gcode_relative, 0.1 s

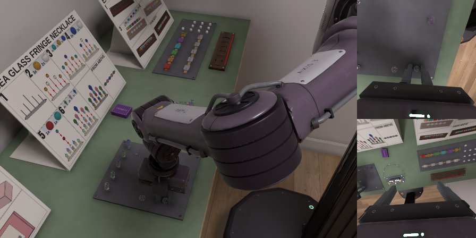R 539 -164 361, 0 0 -100, 0 -100 0, 110. L 395 333 14, 0 0 -100, -100 -9 0, 21. Camera 206 757 724, 25 -68 -68, -94 -35 1

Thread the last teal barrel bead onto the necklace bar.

T2 G91 G1 X0.0 Y0.0 Z0.0 A0.0 B0.0 C0.0 S0.3
